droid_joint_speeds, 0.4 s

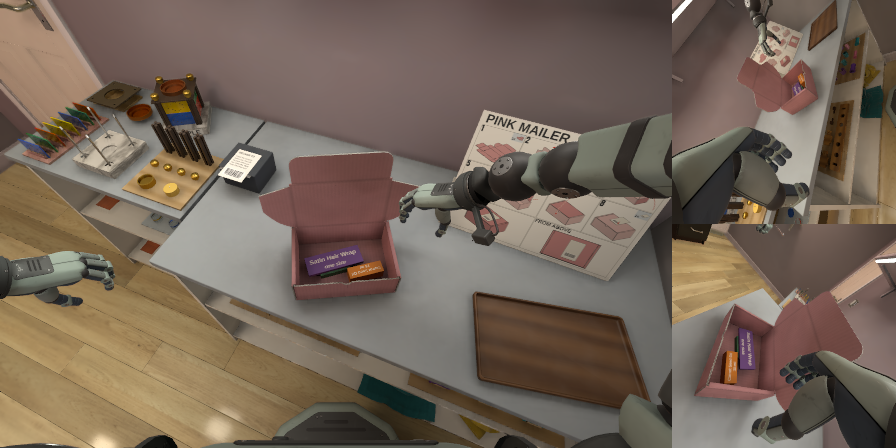R joints 140 25 6 112 -13 -14 -69, 485 -168 206, 0 0 -100, 52 86 0, 59, tips 12 3 105, 18 75 105, 3 75 105, -11 75 102. L joints 166 34 -55 122 -36 -29 -98, 336 404 223, 9 4 -100, -62 79 -2, 35, tips 13 -16 105, 18 -63 105, 4 -63 105, -11 -63 102. Torso joints 767. Base. Head 0 54. Camera 127 1 710, 58 0 -81, 0 -100 0

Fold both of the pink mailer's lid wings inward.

[-0.03, -0.05, 0.00, -0.13, -0.08, -0.22, -0.24, 0.00, 0.000, -0.031, -0.001, 0.000, 0.031, -0.001, 0.000, 0.030, 0.000, 0.000, 0.029, 0.000, -0.29, -0.24, 0.20, 0.04, -0.26, 0.06, -0.03, 0.31, 0.000, 0.029, 0.001, 0.000, -0.030, 0.000, 0.000, -0.030, 0.000, 0.000, -0.033, 0.000, 0.000, 0.000, 0.000, 0.000, 0.00, 0.00]
